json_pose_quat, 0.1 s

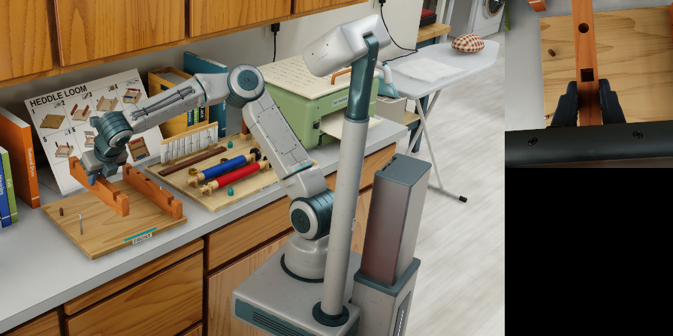R 602 238 152, 50 -14 -86, -28 -96 0, 22. Base. Camera -546 1293 1017, 47 -75 -47, -83 -55 5
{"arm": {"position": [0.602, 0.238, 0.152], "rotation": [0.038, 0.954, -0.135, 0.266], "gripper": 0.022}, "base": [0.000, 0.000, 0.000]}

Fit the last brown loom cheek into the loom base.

{"arm": {"position": [0.614, 0.259, 0.151], "gripper": 0.000}}
